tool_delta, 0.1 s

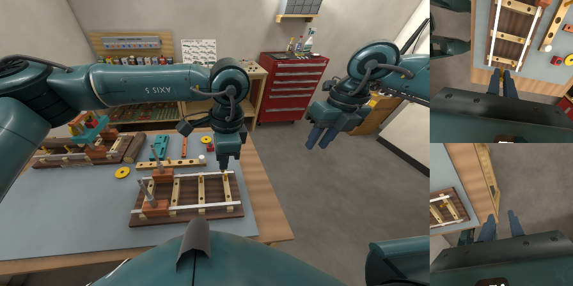R 286 274 295, 0 100 0, 100 0 8, 30. L 22 293 244, 0 100 0, -8 0 100, 9. Base. Camera 511, 0 67 74, 100 0 0

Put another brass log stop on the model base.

R500500500 L482490547500499500491 B500500500
